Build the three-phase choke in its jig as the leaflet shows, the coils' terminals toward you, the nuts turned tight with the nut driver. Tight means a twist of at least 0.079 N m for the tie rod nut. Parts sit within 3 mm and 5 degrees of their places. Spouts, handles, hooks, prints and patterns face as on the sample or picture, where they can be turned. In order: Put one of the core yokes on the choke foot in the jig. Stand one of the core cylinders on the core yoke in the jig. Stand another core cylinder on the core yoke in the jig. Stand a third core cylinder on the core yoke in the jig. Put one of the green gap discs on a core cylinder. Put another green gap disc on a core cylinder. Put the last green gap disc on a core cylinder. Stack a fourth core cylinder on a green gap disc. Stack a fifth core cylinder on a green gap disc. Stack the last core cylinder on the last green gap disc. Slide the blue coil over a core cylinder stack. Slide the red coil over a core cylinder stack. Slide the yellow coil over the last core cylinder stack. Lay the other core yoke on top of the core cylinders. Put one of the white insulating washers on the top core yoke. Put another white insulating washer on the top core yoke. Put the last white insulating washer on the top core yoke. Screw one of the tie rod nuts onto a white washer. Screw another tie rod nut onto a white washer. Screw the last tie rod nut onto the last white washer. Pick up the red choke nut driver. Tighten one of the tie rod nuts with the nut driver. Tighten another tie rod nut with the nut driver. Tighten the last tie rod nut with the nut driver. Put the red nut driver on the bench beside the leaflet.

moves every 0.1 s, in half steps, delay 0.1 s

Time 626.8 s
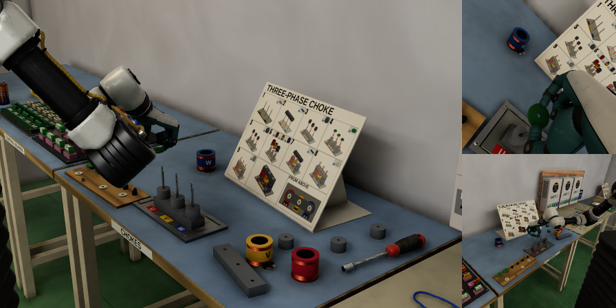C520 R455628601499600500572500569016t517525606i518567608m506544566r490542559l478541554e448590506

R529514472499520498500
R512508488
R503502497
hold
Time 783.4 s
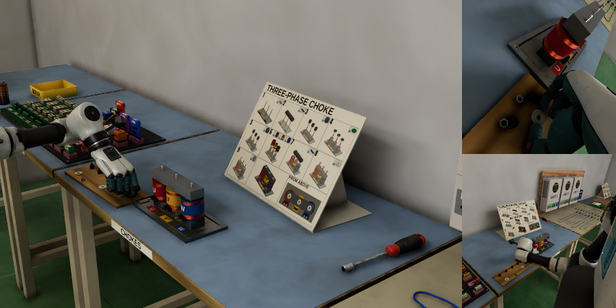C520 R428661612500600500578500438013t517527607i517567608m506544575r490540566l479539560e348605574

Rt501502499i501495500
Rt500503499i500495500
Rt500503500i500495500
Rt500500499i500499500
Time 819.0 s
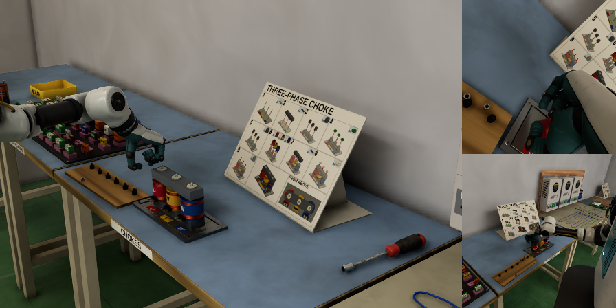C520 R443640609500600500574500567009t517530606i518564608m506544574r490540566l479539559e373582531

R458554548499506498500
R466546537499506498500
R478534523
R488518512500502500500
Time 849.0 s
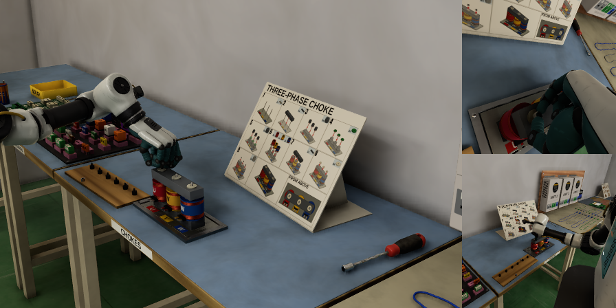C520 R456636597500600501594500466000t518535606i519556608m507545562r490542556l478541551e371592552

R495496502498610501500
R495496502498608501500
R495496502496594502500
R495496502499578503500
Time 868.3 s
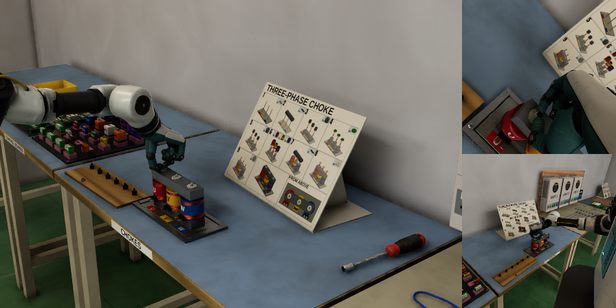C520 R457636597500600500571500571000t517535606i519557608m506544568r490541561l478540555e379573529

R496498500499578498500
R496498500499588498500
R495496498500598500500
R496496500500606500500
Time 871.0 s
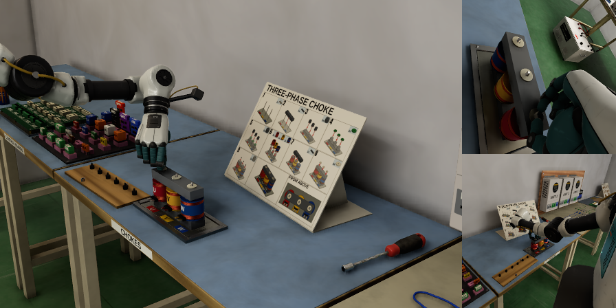C520 R455636598500600500498500400003t518533606i519559607m506544569r490541561l478540556e382576593

R496494495500438500500m500500504r500500502l500500502
R498494496500422500500r500500502
R501496497500404500500
R501498497500394500500r500500502
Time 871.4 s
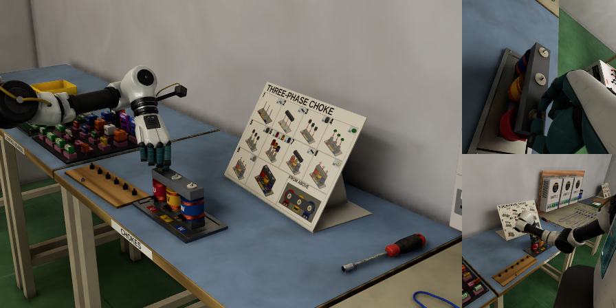C520 R456636597500600500547500412004t517533607i518561608m506543573r490541564l478540558e375588580

R501496497502392499500r500499501l501499501
R500496500503392501500
R501496502501390502500
R501496502502390499500m500500501
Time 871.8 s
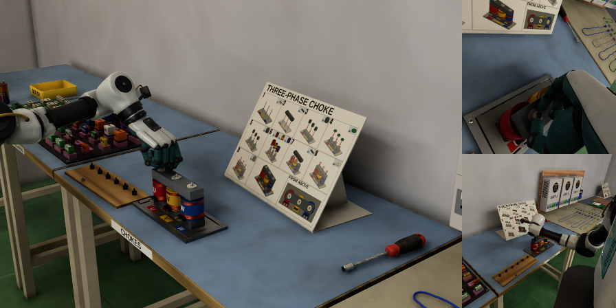C520 R456636597499600499598500480004t517533606i518561608m506543573r490540565l479539559e371591548

R502496504502394499500
R502496504503400501500r500500501
R502496504503412501500
R503496503503422501500
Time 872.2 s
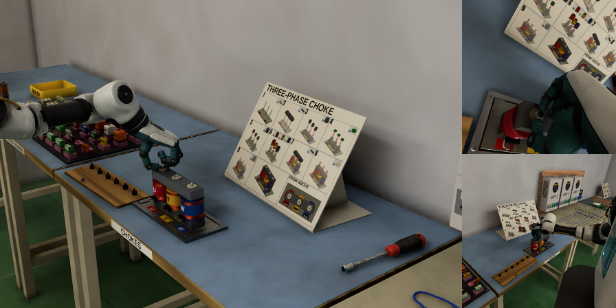C520 R456636597500600499590501543004t517533606i518561608m506543574r490540566l479539559e375581533

R503496503503430501500
R503496501501434502500
R500496500500436500500
R499496503500436500500
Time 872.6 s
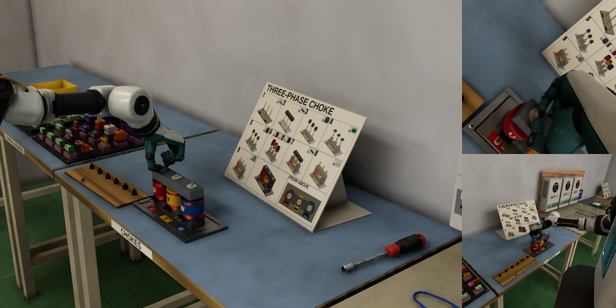C520 R457636598500600499553501585004t517533606i518560607m506543574r490540566l479539559e382570530

R499496503500436500500
R497496503500434500500
R495496504502442499500
R495496504503466501500
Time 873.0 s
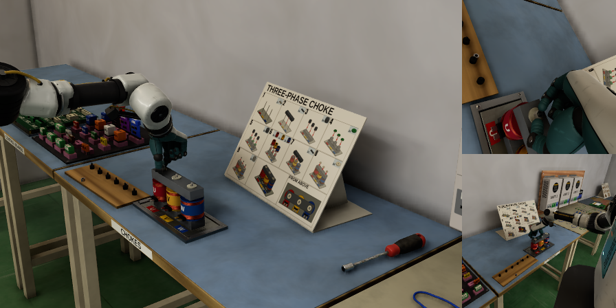C520 R457636598500600499516501599004t517533606i518560607m506543574r490540566l479539559e385570537

R496496502
hold
hold
Rt500505500i500495500
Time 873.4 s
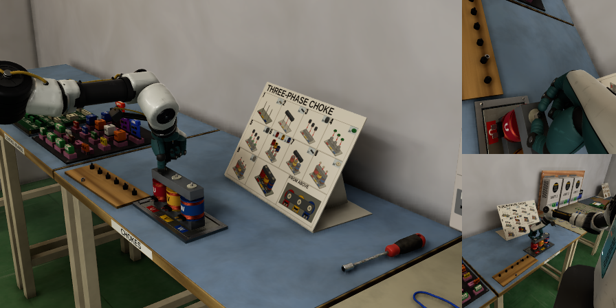C520 R457636598499600500507500600004t517533606i518560608m506543574r490540566l479539559e387571542

hold
Rt500502500i500495500
Rt500499499i500499499
Rt501501498i501498498m500500498r500500498l500500499
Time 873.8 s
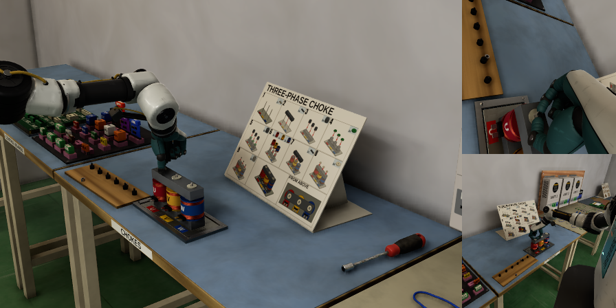C520 R457636598500600500507500600001t517534607i518557608m507543574r490540566l479539559e387571542

Rm500500497r500500497l500500498
Ri500498499m500500497l500500497
Rm500500497r500500497
Rl500501498
Rm500500498r500501498
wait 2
R497496499499510498500
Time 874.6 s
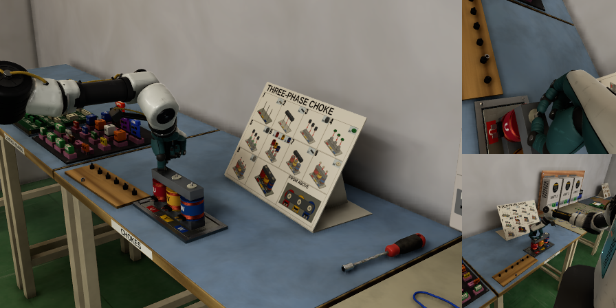C520 R457636598500600500507500600000t518535606i519557607m507543569r490541561l478540555e387571542

R497496499497536499500
R497496497498556501500
R497496497500564500500
R497496497501566497500
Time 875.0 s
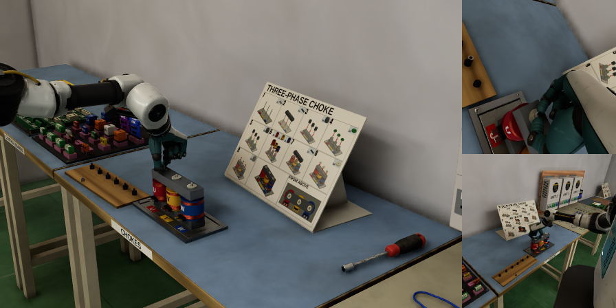C520 R457636598499600499534501594000t518535606i518557608m507543569r490541561l478540555e385570535

R497496499501566497500
R497496499500564500500
R497496499500568500500
R496496500500574500500
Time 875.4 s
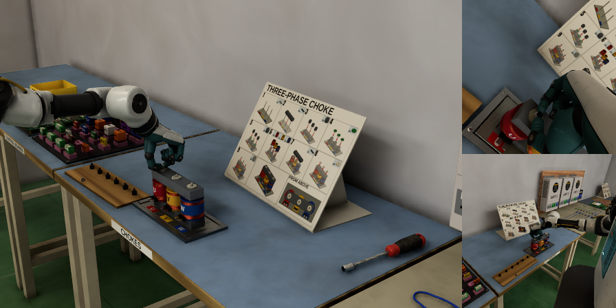C520 R457636597500600499572501569000t518535606i518557608m507543569r490541561l478540555e380572529

R496496500502580499500t500502500
R497496497499588498500
R497496497499600498500
R496498500499610498500
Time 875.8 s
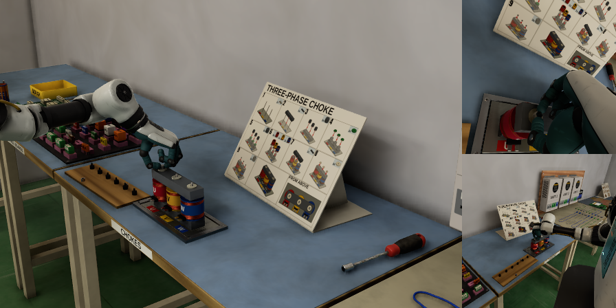C520 R456636597500600500599500516000t518535606i518557608m507543569r490541561l478540555e374582535

R494498501500614500500
R495498502498614501500
R495498504498614501500
R495498504498612501500
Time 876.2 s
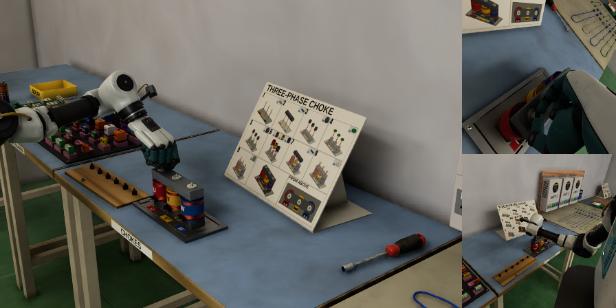C520 R456636597500600501580500439000t517535607i519556607m507543568r490541561l478540555e370593558

R497496503498606501500t501502499
R497496503498584501500
R496496502498546501500
R496496500
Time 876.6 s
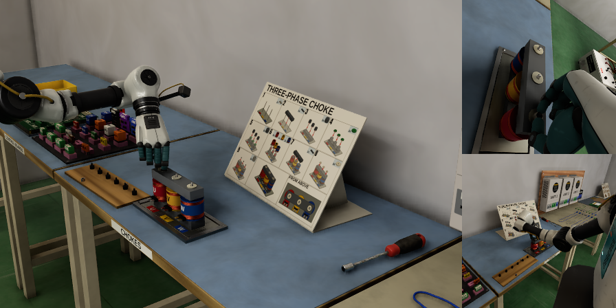C520 R455636598501600500525500403000t517535606i519557607m507543568r490541561l478540555e376587583

hold
hold
hold
hold
R499498498
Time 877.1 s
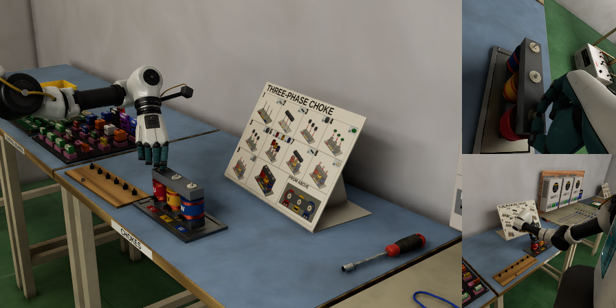C520 R455636597500600500523500403000t517535606i519557607m507543568r490541561l478540555e377585585

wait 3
Rt500501500i500499500
Rt500499500i500501500
Rt500498500i500502500
hold
hold
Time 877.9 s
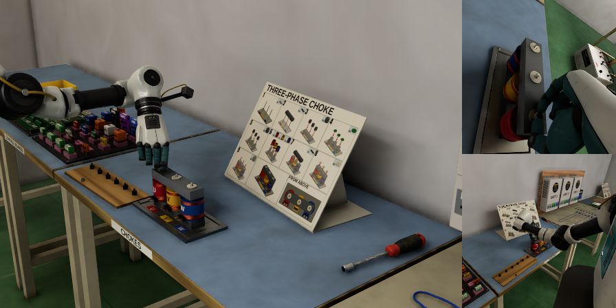C520 R456637597500600500523500403003t517533606i519558607m507543568r490541561l478540555e377585585

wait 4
R496496500
hold
hold
Ri499502500m500500502r500500502l500500502
Rm500500504
R497492499t500497500i499506500m500500504r500499503
R496478500t501497500r500500502l500500502
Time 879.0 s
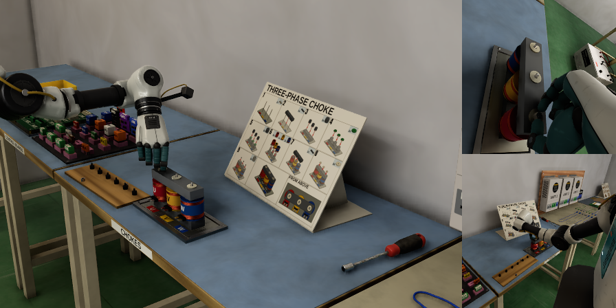C520 R455636597500600500523500403004t517533606i518560607m507543570r490541563l478540557e377585585

R496462500500498500500m500500502r500500502
R493460503500486500500
R487468510500474500500r500500501l501499501
R481476515500464500500
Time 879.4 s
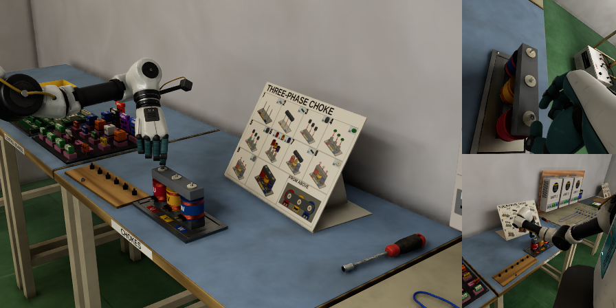C520 R455631598500600500527500404009t518530606i518565607m507543574r490541565l478540558e377586583

R480484518500460500500
R479492521500460500500
R477496522501460502500
R476500524501460502500
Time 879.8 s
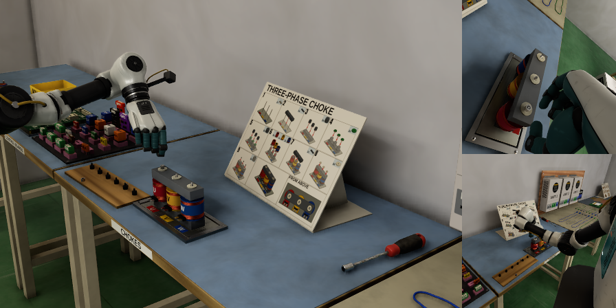C520 R451628601500600499552499414009t518530606i518565607m507543574r491541566l479539559e373591577

R474504525500460500500
R472508526502460499500
R472510526502460499500
R472512526500460500500
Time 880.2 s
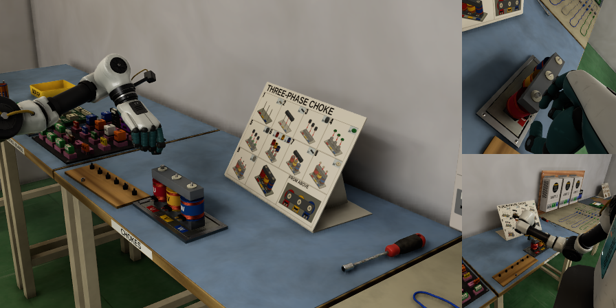C520 R446629607500600500574500433009t518530606i518565607m507543574r491541566l479539559e367596572

R473514528500460500500
R473518528500460500500
R473520528500462500500
R470524527500460500500
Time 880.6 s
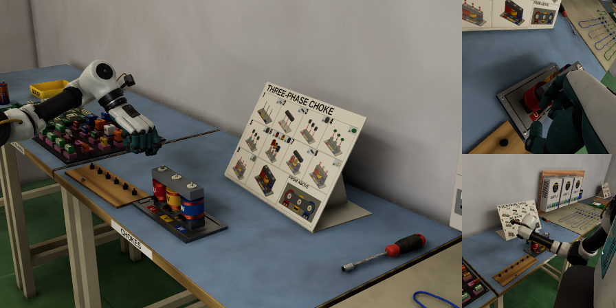C520 R441633612500600500590500457009t518530606i518565607m507543574r491541566l479539559e361599568

R472524526502460499500
R474526525502460499500
R474528525500460500500
R474532525500460500500
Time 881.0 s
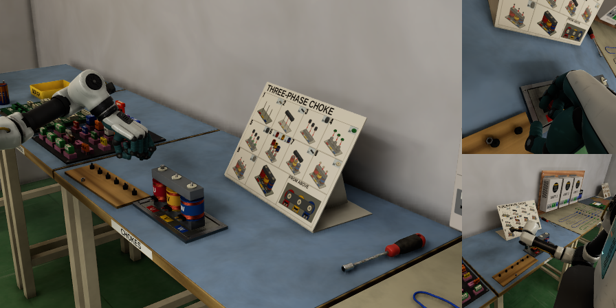C520 R435640618500600500599500489009t518530606i518565607m507543574r491541566l479539559e354603563

R476532524502460499500
R479534521502460499500
R480534520501462502500
R483534516501464502500
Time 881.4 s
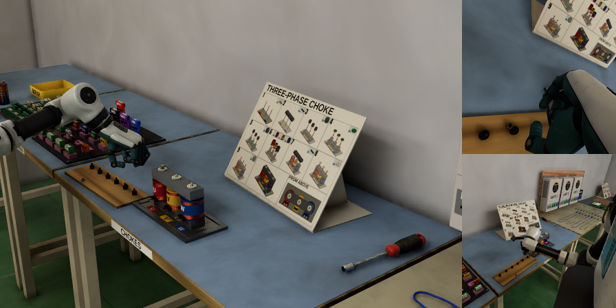C520 R431646623500600500599500514009t518530606i518565607m507543574r491541566l479539559e351604561

R486530513500468500500
R490516507500480500500
R495504504
hold
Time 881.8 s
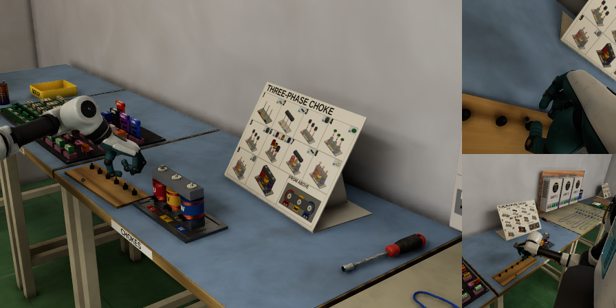C520 R428653625500600499593501536009t518530606i518565607m507543574r491541566l479539559e350604559

hold
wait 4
R501498502
hold
hold
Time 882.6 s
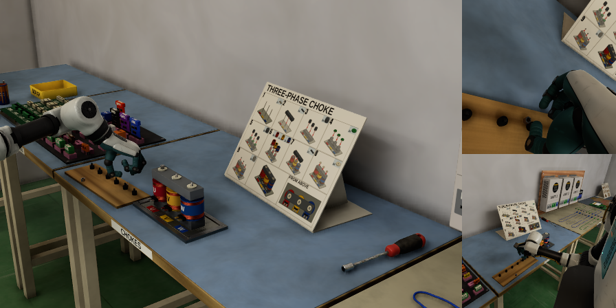C520 R429653625499600500593501536009t518530606i518565607m507543574r491541566l479539559e350604559

hold
R496510500499504498500
R496524500501506497500
R496530500
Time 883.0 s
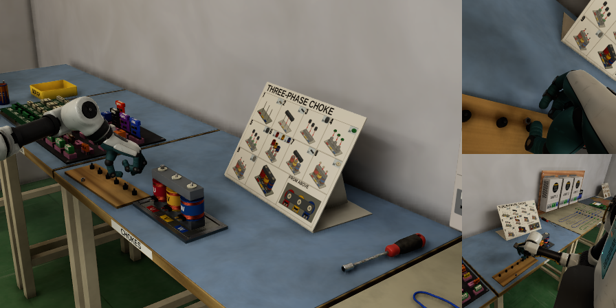C520 R429653625500600500594500535009t518530606i518565607m507543574r491541566l479539559e349604559

R497528499500502500500
R498520501
R498512501
R498504501
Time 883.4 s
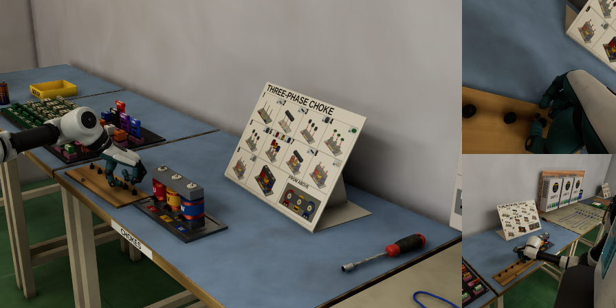C520 R428660625500600500594500533009t518530606i518565607m507543574r491541566l479539559e348605561

hold
hold
hold
Rt500505500i501496501
hold
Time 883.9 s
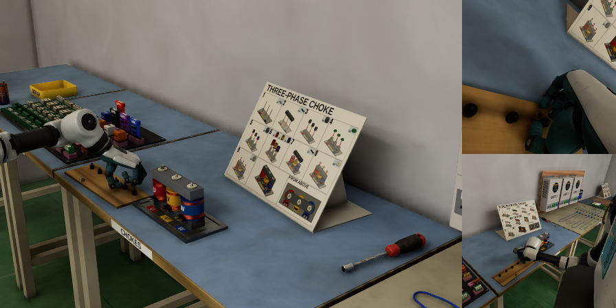C520 R428661625500600500594500533008t518531606i518564608m507543574r491541566l479539559e348605561

Ri501495500
Rt500497500i500495500
Ri500495500
R500498500i500495500
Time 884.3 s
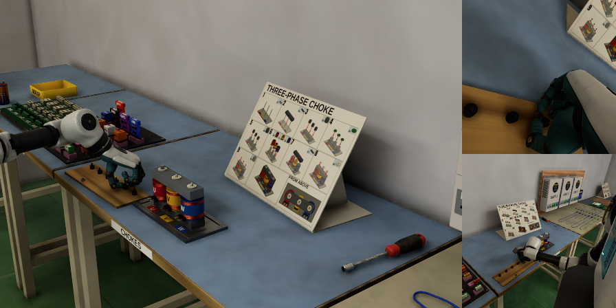C520 R428661625500600500594500533004t518531607i518558608m507543574r491541566l479539559e348605561

Ri501495500
Ri501495500
Rt500503499i500499499
Rt500506498i500497498m500500497r499500498l500500498
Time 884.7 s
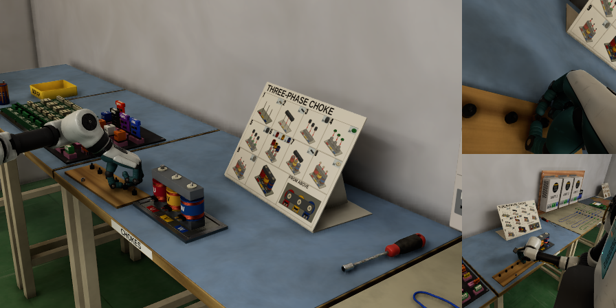C520 R429661625500600500594500533003t518530607i519553608m507543574r491541566l479539559e348605561

Rr499500497
Ri501496498m500500497r500500497l501500497
Rm500500497r500500497
Rm500500497r500500497l501500498
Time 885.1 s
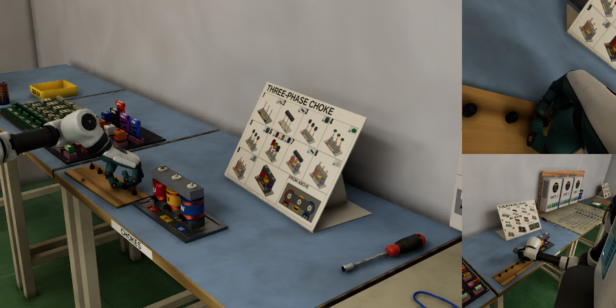C520 R428661625500600500594500533000t518534606i519554608m507543571r490540563l479539557e348605561

Rm500500497r500500497l500500498
hold
Rm500500497r500501498l500501498
hold
hold
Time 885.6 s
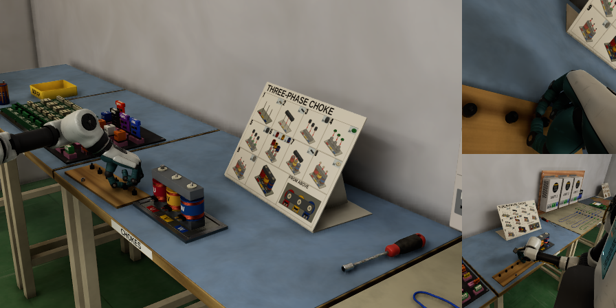C520 R429661625500600500594500533000t518534606i519554608m507543566r490541559l479540553e348605561

R498492501m500501499r500501499l500501499
R498484501
R498472501
R498466501
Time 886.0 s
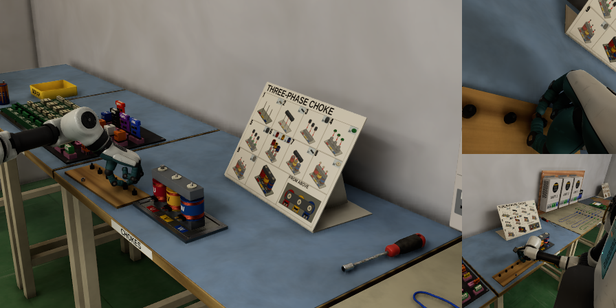C520 R429659625500600500595500533000t518534606i519554608m507544564r490542558l478541552e348605561

R498466501
R498470501
R498482501
hold
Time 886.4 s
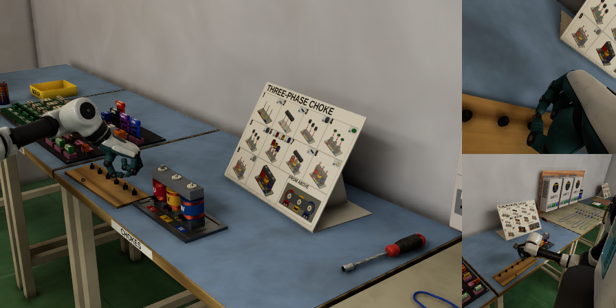C520 R428653625500600500594500533000t518534606i519554608m507544564r490542558l478541552e349605559

hold
R507480492
R518462481
R533442465
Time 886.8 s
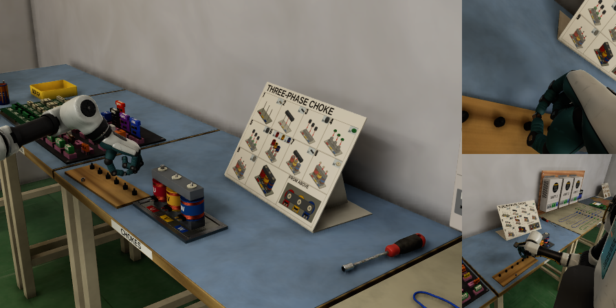C520 R430651624500600500594500533000t518534606i519554608m507544564r490542558l478541552e350604558

R544432451500498500500
R554430440
R561436435500498500500
R567442430
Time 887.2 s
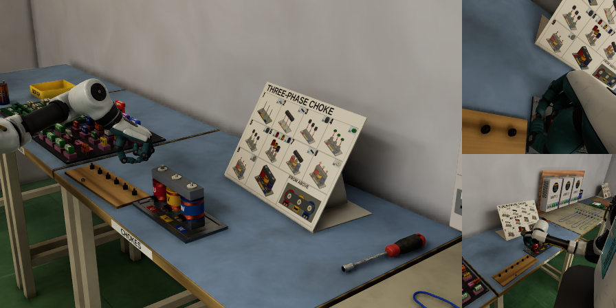C520 R440638613500600500594500534000t518534606i519554608m507544564r490542558l478541552e362596546

R570448426500498500500
R571460424
R572470421500498500500
R571486424500498500500
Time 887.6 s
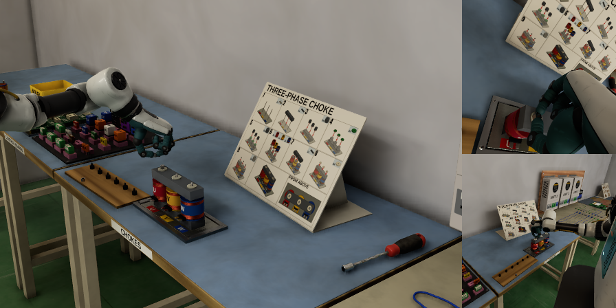C520 R455629598500600500594500535000t518534606i519554608m507544564r490542558l478541552e376576529

R566500428500498500500
R550510446
R531514466499498498500
R513508485
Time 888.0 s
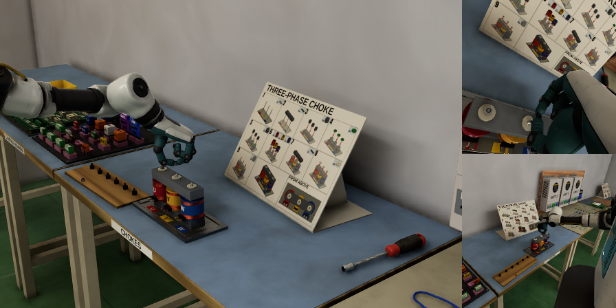C520 R467630584500600500593500536000t518534606i519554608m507544564r490542558l478541552e382564525

hold
hold
hold
R493508503
R489516505
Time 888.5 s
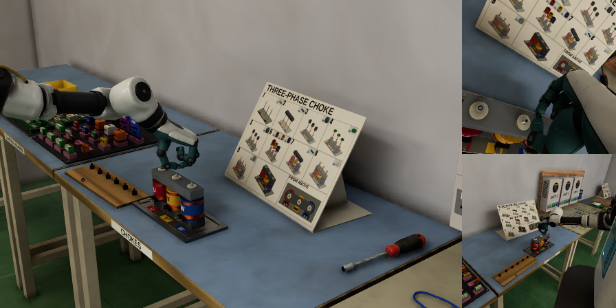C520 R468631583500600500593500537000t518534606i519554608m507544564r490542558l478541552e382565526

R489514505
R495508502
R496504502
R498504501
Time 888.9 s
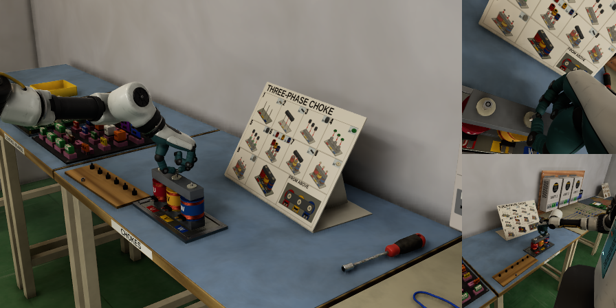C520 R467634584500600500593500537000t518534606i519554608m507544564r490542558l478541552e381569527

R498504501
R496504502
hold
hold
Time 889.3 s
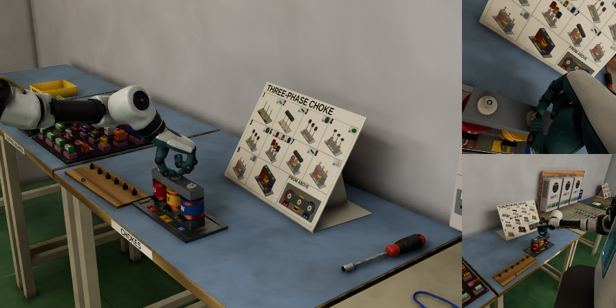C520 R467636584500600500593500537000t518534606i519554608m507544564r490542558l478541552e380570527

R498498501i501493496r499501499
R498498501500506500500t499503498i501492495m500500499l500500499
R497498499500534500500t499504498m500501499r500501498
R495498498500564500500i502493496l500501499
R495498498500582500500t500504498
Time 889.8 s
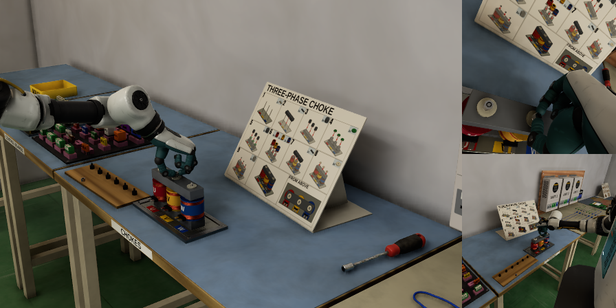C520 R467636584500600500596500528000t517534606i519554608m507545564r490543557l478541552e379572528

R493498499500586500500m500500499
R493498499500586500500i500493496
R494498501498584501500
R494498501498584501500
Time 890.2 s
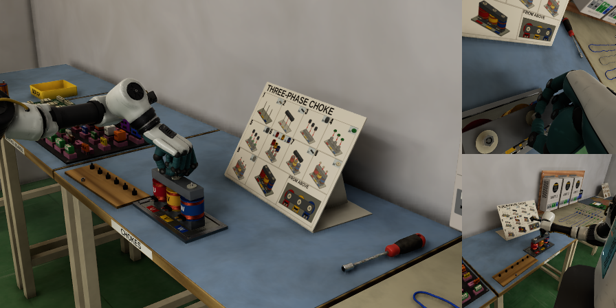C520 R466636583500600501592500462001t517534607i520554608m507545563r490543556l478542551e376586547

R492498501498584501500
R492498501500584500500
R493498503500584500500
R495498502500576500500
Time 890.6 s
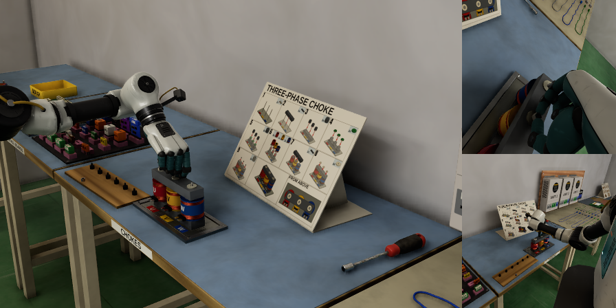C520 R465636583500600501560500420001t517534607i519554608m507545563r490543556l478542551e378587564

R495498502498570501500
R495498502500554500500
R496498502500526500500
hold
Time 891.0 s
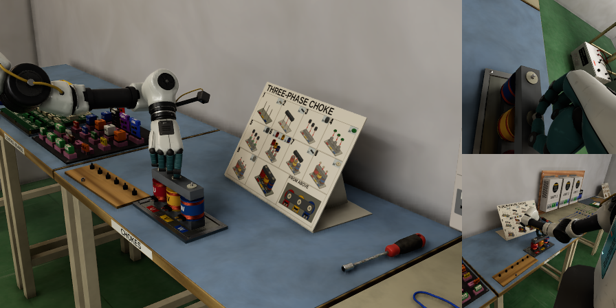C520 R465636584501600500514500401000t517534607i519554608m507545563r490543556l478542551e384578582

hold
Rt501503498i501495497
Rt500501499i500498499
Rt500499500i500501500
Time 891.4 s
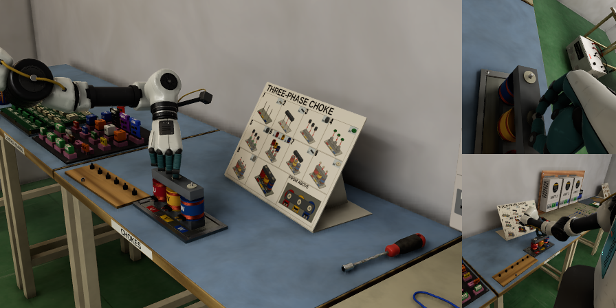C520 R465636584501600500511500401000t517534607i519554608m507545563r490543556l478542551e385577584

Rt500496501i500503500
Rt500496501i500503500
Rt500497500
R495494498500496500500t500502499i499504500m500499502r500499501l500499501
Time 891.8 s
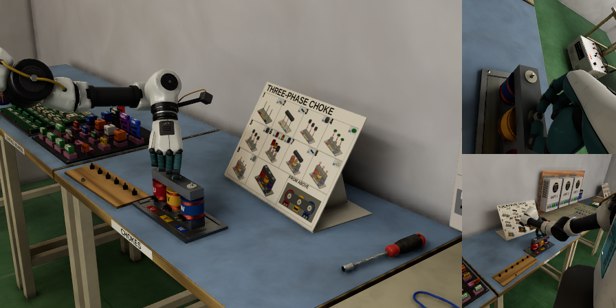C520 R465636584500600500512500401006t516530607i519557608m507545563r490543556l478542551e385577584

R497494497500474500500m500499506r500498504l500500503
R498496496500448500500t501503500m500498507l500499504
R500496496500432500500t501501500m499499507r500499507l501498506
R500494496500422500500m499500505
